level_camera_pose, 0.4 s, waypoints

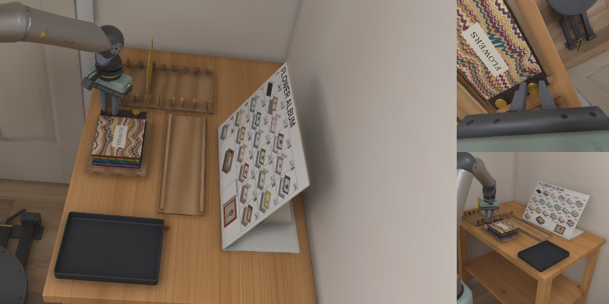R -190 1028 1105, 0 100 0, -92 0 40, 21. Camera 1093, 10 72 69, 99 -13 0
R452757526500600500408500540021

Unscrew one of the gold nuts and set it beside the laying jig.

R452757526500600500413500452000
